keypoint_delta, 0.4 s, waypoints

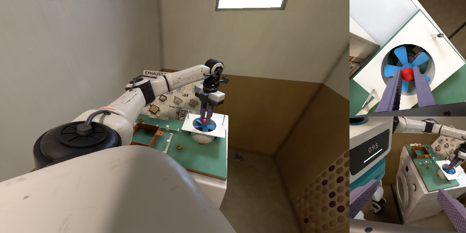R 289 95 -72, -58 58 56, 65 -8 76, 128. L 154 415 546, 0 100 0, 61 0 -79, 24. Base. Head 63 36. Camera 537, 0 58 81, 100 0 0

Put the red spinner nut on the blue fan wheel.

R500500500 L500502499507500490492500509 B500500500
